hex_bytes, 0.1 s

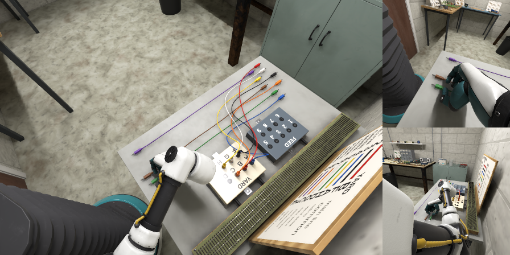R -150 674 171, -37 89 -28, -60 0 80, 4, tips 18 33 106, 18 61 108, 6 43 74, -10 40 66, -21 39 59. Base. Camera 694, -4 88 47, 100 5 0

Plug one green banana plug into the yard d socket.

8037FF8077FC8117F6F3F800800800800800800800800800800800800800800800800800800
